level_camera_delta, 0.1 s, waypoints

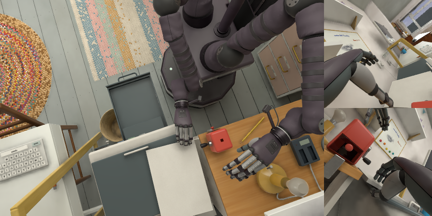R 113 988 9, 6 54 -84, 4 -84 -54, 26, tips 15 21 140, 21 63 141, 4 62 140, -12 63 136, -27 66 121. L 247 752 -58, -57 71 -42, 57 71 42, 114, tips 15 25 137, 21 -109 141, 4 -109 140, -13 -110 136, -28 -111 118. Camera 1201, 0 99 16, 100 0 0

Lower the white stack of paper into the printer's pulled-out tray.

R501500476501500499499t500500500i500500500m500500500r500500500l500500500 L501500500500500499500t499501500
